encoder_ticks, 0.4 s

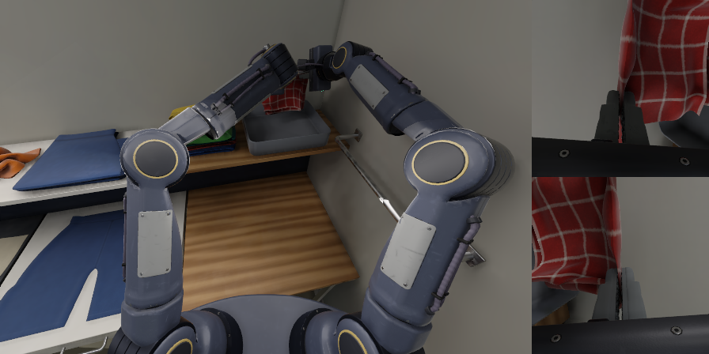R joints -11 34 4 53 -6 34 -103, 740 -124 1372, 85 34 -41, 41 8 91, 3. L joints -23 49 34 46 -90 60 -31, 718 -20 1372, 91 3 -40, -40 -8 -91, 3. Torso joints 593. Base. Head 0 47. Camera 54 -1 1607, 68 0 -73, 0 -100 0
1923,2433,2095,2646,1976,2430,878,3,1792,2606,2436,2575,1025,2725,1693,3,593,0,0,2048,2049,2584

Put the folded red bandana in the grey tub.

1942,2516,2110,2582,1980,2407,856,0,1812,2660,2419,2527,1019,2671,1682,0,594,0,0,2048,2049,2584
